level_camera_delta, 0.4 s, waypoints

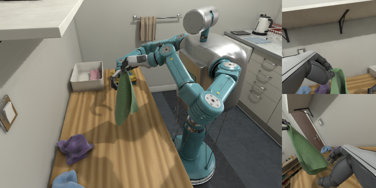R -113 580 947, 57 34 -75, -80 0 -60, 57, tips 15 11 125, 21 83 125, 4 83 125. L -69 381 770, -49 75 44, 86 34 38, 0, tips 19 -45 122, 21 -58 125, 5 -53 123. Base. Camera 772, 0 56 83, 100 0 0

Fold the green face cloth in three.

R509502501496518498501t500500500i500500500m500500500 L497495497493481489500t502470483i499526488m500508495 B500500500
